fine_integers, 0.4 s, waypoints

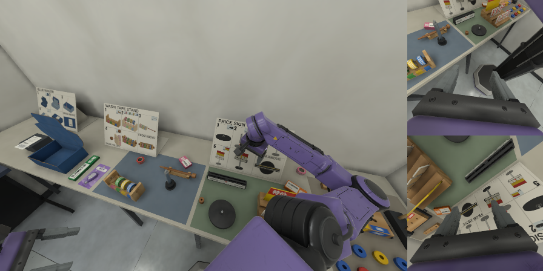R 308 -466 1047, 5 -20 -98, 99 15 2, 72. L 400 193 1054, -21 -74 -64, -96 27 1, 72. Base. Head -38 42. Camera 116 -51 1539, 59 -45 -67, -61 -79 0
30755,-46556,104669,19322,22505,-1837,7156,40009,19315,105441,14322,-18749,6638,7163,0,0,0,-6551,7350

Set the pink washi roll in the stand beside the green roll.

20069,-59661,101956,18992,20286,-4387,7156,40010,19288,105429,14331,-18756,6638,7162,-5,-2,-3,-6535,7355
